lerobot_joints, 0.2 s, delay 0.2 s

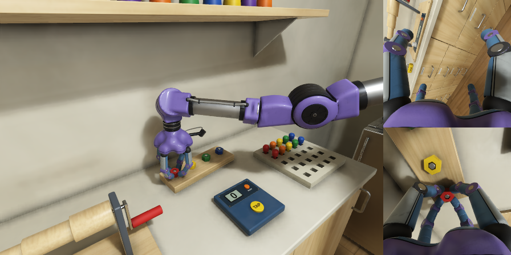R joints 64 14 28 43 -112 -38, 774 -439 53, 2 -1 -100, 46 89 0, 27, tips 0 -22 178, 22 0 178, 0 25 178, -25 1 178. L joints 28 31 61 116 -101 23, 693 356 40, 34 -78 -52, -94 -26 -22, 195, tips 0 110 179, 110 0 179, 0 -110 179, -110 0 179. Camera 685 167 519, 3 -90 -43, -100 -1 -4
{"right_j1.pos": 64.2, "right_j2.pos": 14.0, "right_j3.pos": 28.4, "right_j4.pos": 42.6, "right_j5.pos": -112.5, "right_j6.pos": -38.3, "right_grip.pos": 14, "right_thumb_x.pos": 0.0, "right_thumb_y.pos": -22.1, "right_thumb_z.pos": 178.1, "right_index_x.pos": 22.1, "right_index_y.pos": -0.3, "right_index_z.pos": 178.1, "right_middle_x.pos": -0.2, "right_middle_y.pos": 24.8, "right_middle_z.pos": 178.3, "right_ring_x.pos": -24.7, "right_ring_y.pos": 0.9, "right_ring_z.pos": 177.9, "left_j1.pos": 28.4, "left_j2.pos": 30.9, "left_j3.pos": 60.6, "left_j4.pos": 116.0, "left_j5.pos": -101.0, "left_j6.pos": 23.3, "left_grip.pos": 100, "left_thumb_x.pos": 0.0, "left_thumb_y.pos": 109.8, "left_thumb_z.pos": 178.8, "left_index_x.pos": 109.9, "left_index_y.pos": 0.0, "left_index_z.pos": 178.8, "left_middle_x.pos": 0.0, "left_middle_y.pos": -109.9, "left_middle_z.pos": 178.8, "left_ring_x.pos": -109.9, "left_ring_y.pos": 0.0, "left_ring_z.pos": 178.8}

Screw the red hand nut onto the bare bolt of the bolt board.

{"right_j1.pos": 64.5, "right_j2.pos": 14.2, "right_j3.pos": 27.8, "right_j4.pos": 42.9, "right_j5.pos": -112.0, "right_j6.pos": 6.4, "right_grip.pos": 6, "right_thumb_x.pos": -3.0, "right_thumb_y.pos": 4.0, "right_thumb_z.pos": 161.1, "right_index_x.pos": -12.1, "right_index_y.pos": 4.7, "right_index_z.pos": 155.1, "right_middle_x.pos": 4.6, "right_middle_y.pos": -13.3, "right_middle_z.pos": 152.2, "right_ring_x.pos": 13.3, "right_ring_y.pos": -5.0, "right_ring_z.pos": 150.9, "left_j1.pos": 28.4, "left_j2.pos": 30.9, "left_j3.pos": 60.6, "left_j4.pos": 116.0, "left_j5.pos": -101.0, "left_j6.pos": 23.3, "left_grip.pos": 100, "left_thumb_x.pos": 0.0, "left_thumb_y.pos": 109.8, "left_thumb_z.pos": 178.8, "left_index_x.pos": 109.9, "left_index_y.pos": 0.0, "left_index_z.pos": 178.8, "left_middle_x.pos": 0.0, "left_middle_y.pos": -109.9, "left_middle_z.pos": 178.8, "left_ring_x.pos": -109.9, "left_ring_y.pos": 0.0, "left_ring_z.pos": 178.8}
